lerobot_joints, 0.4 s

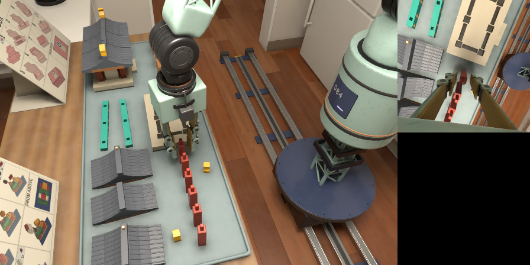R joints -10 43 110 -1 27 89, 747 123 81, 0 -1 -100, -98 -20 0, 44. Torso joints 151. Camera 820 652 771, -15 -63 -76, -97 23 0
{"j1.pos": -9.9, "j2.pos": 43.4, "j3.pos": 110.3, "j4.pos": -0.6, "j5.pos": 26.5, "j6.pos": 89.1, "grip.pos": 25, "t1.pos": 150.6}

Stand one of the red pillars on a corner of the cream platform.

{"j1.pos": -9.7, "j2.pos": 43.3, "j3.pos": 110.5, "j4.pos": 0.4, "j5.pos": 26.2, "j6.pos": 88.0, "grip.pos": 6, "t1.pos": 150.6}
